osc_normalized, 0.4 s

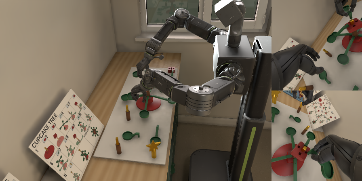R 529 -24 200, 0 -5 -100, 72 70 -3, 7, tips 13 29 104, 19 48 105, 5 48 105, -8 34 48, -18 34 43. L 504 221 214, 0 0 -100, -94 35 0, 28, tips 13 -19 105, 20 -59 105, 5 -59 105, -8 -34 55, -18 -32 49. Base. Camera 249 1221 991, 22 -79 -57, -97 -21 -8

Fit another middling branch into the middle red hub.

[-0.003, 0.000, -0.003, 0.000, 0.000, 0.000, 1.00, -0.011, 0.002, 0.001, 0.000, 0.000, 0.000, 0.000, 0.000, 0.000, 0.000, 0.000, 0.000, -0.002, 0.006, 0.000, 0.000, 0.000, 0.000, 0.000, 0.000, 0.000, 0.31, 0.000, 0.000, 0.000, 0.000, 0.000, 0.000, 0.000, 0.000, 0.000, 0.000, 0.000, 0.000, 0.000, 0.000, 0.000, 0.000, 0.000, 0.000]
